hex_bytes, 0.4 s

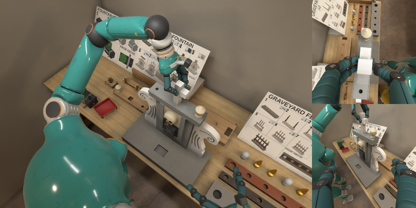R 172 634 145, -25 47 85, 96 0 28, 126, tips 0 -75 145, 12 74 147, -12 74 147. L 82 594 459, 34 91 -24, -59 0 -81, 19, tips 0 19 145, 12 -17 147, -12 -18 147. Base. Camera 1063, 0 83 55, 100 0 0

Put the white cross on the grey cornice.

8008008008008008000008008008008008008008008008007CB7F6866800800800F69800800800800800800800800800800800800
